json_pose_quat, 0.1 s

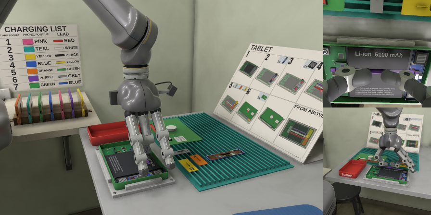R 426 -282 847, 0 -3 -100, -17 -98 3, 12, tips 0 -20 158, 30 119 162, 0 16 161, -30 119 162. Camera 146 -830 1152, 51 81 -31, 85 -53 0
{"arm": {"position": [0.426, -0.282, 0.847], "rotation": [0.016, 0.996, -0.087, 0.001], "gripper": 0.012, "thumb": [0.000, -0.020, 0.158], "index": [0.030, 0.119, 0.162], "middle": [0.000, 0.016, 0.161], "ring": [-0.030, 0.119, 0.162]}}

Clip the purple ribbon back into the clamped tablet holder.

{"arm": {"position": [0.420, -0.285, 0.841], "rotation": [0.017, 0.996, -0.087, -0.001], "gripper": 0.009, "thumb": [0.000, -0.019, 0.157], "index": [0.030, 0.120, 0.162], "middle": [0.000, 0.013, 0.160], "ring": [-0.030, 0.120, 0.162]}}
